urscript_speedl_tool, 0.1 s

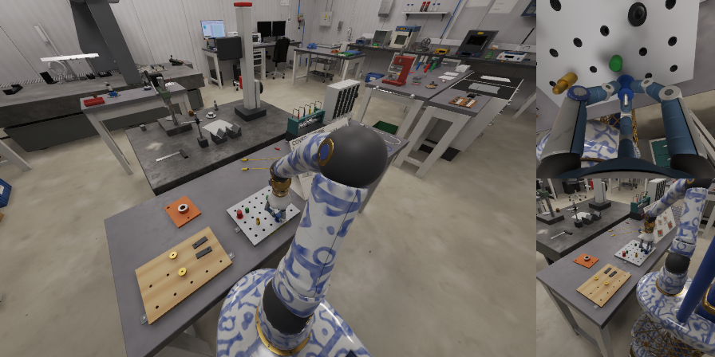R 44 633 449, 0 100 0, 99 0 -17, 17, tips 0 -16 145, 15 7 145, -14 9 145. Base. Camera 685, 0 68 73, 100 0 0

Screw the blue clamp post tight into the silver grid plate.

speedl(in_tool([0.000, 0.000, 0.000, 0.00, 0.00, 0.29]), a=5)
rq_move(222)
set_thumb([0.000, 0.020, -0.020])
set_index([-0.020, -0.001, -0.030])
set_middle([0.021, -0.010, -0.030])
set_base([0.000, 0.000, 0.00])
